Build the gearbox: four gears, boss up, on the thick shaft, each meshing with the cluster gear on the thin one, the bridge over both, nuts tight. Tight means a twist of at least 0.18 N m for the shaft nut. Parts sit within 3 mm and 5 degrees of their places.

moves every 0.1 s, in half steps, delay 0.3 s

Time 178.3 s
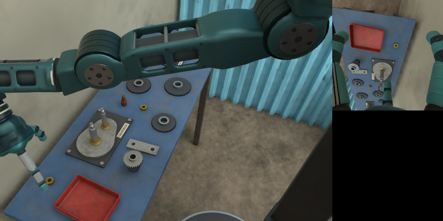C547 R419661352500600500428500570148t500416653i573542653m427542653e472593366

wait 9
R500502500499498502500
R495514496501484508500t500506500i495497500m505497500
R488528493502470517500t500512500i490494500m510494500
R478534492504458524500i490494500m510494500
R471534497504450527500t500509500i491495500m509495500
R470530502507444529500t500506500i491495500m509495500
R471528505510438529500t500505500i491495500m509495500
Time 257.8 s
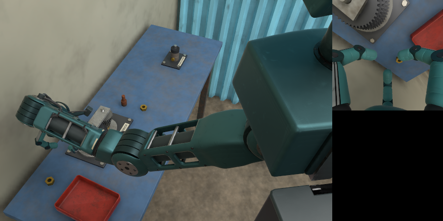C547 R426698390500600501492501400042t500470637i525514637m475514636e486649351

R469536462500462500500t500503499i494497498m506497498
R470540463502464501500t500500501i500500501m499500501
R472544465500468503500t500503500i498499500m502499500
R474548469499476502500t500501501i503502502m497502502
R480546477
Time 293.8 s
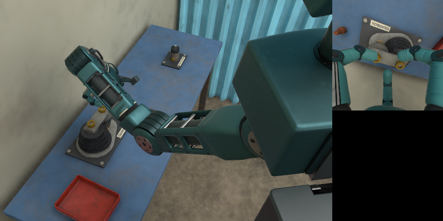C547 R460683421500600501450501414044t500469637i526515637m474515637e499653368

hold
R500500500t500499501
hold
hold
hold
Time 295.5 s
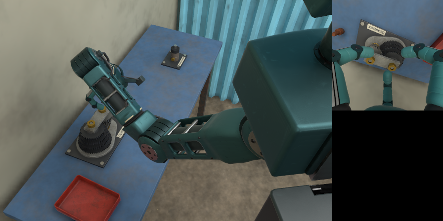C547 R463682417500600501452501412055t500464641i531518641m469518641e501656366

done
